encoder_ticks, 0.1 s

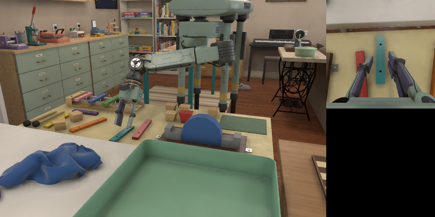R joints -50 101 96 114 115 72 -80, 807 -35 51, 54 8 -84, 15 -99 0, 40. Torso joints 577. Base. Camera 1585 623 471, -80 -49 -34, -52 86 0
1485,3198,3137,3344,3357,2867,1136,40,577,0,0,2048

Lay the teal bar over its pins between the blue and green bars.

1495,3183,3154,3322,3375,2855,1141,40,577,0,0,2048
